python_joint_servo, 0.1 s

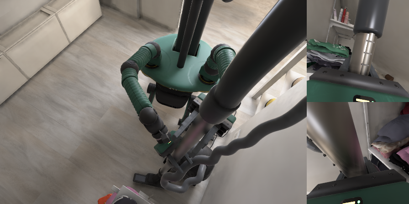R joints 14 65 87 55 135 -44 -24, 703 149 722, 43 77 -47, 86 -51 -3, 43. L joints -15 25 -28 45 -90 -31 -68, 732 83 1102, 89 -42 20, -42 -91 0, 43. Torso joints 141. Base. Camera 865 30 1514, -45 -11 -88, -30 95 4
right.servo_j([0.239, 1.132, 1.524, 0.952, 2.356, -0.764, -0.412])
right.gripper.move(0.043)
left.servo_j([-0.259, 0.445, -0.484, 0.787, -1.579, -0.543, -1.185])
left.gripper.move(0.043)
torso.move(0.141)
base.move(0.000, 0.000, 0.000)

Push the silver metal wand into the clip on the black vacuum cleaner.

right.servo_j([0.225, 1.111, 1.517, 0.953, 2.371, -0.789, -0.364])
right.gripper.move(0.033)
left.servo_j([-0.232, 0.440, -0.420, 0.799, -1.605, -0.522, -1.216])
left.gripper.move(0.033)
torso.move(0.144)
